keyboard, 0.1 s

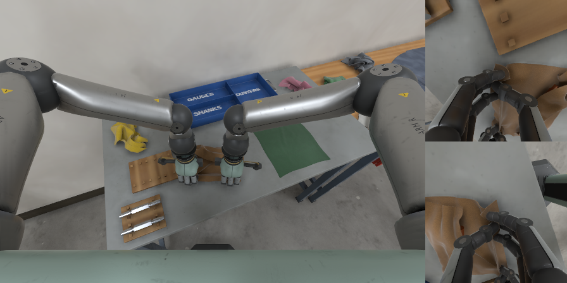R 66 648 290, 1 100 -2, -9 -2 -100, 0, tips 0 -4 142, 23 -7 139, 0 12 146, -23 -1 142. L -85 649 294, 1 100 -2, 9 2 100, 0, tips 0 1 140, 23 5 140, 0 -13 146, -23 2 142. Base. Head 0 54. Camera 677, 0 82 58, 100 0 0

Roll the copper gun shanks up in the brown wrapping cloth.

R> r4 w2 L> r5 w3 middle 0 1 0 ring 0 1 0
